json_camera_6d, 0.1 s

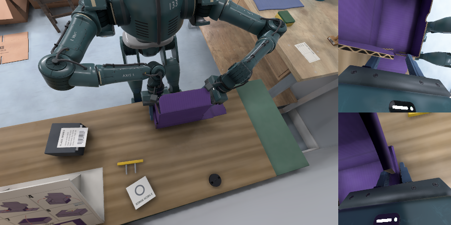R -59 19 693, -4 85 53, -97 9 -22, 28. L 145 -52 702, -46 41 78, -20 -91 36, 65. Base. Camera 1463, 8 -38 -92
{"right": {"position": [-0.059, 0.019, 0.693], "rotation": [0.232, 0.521, -0.821, -0.972, 0.092, -0.216], "gripper": 0.028}, "left": {"position": [0.145, -0.052, 0.702], "rotation": [-0.862, -0.006, -0.507, -0.204, -0.912, 0.357], "gripper": 0.065}, "base": [0.000, 0.000, 0.000]}

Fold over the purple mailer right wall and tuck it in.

{"right": {"position": [-0.064, 0.023, 0.695], "rotation": [0.232, 0.528, -0.817, -0.973, 0.119, -0.200], "gripper": 0.018}, "left": {"position": [0.145, -0.047, 0.710], "rotation": [-0.869, 0.002, -0.495, -0.205, -0.912, 0.356], "gripper": 0.064}, "base": [0.000, 0.000, 0.000]}
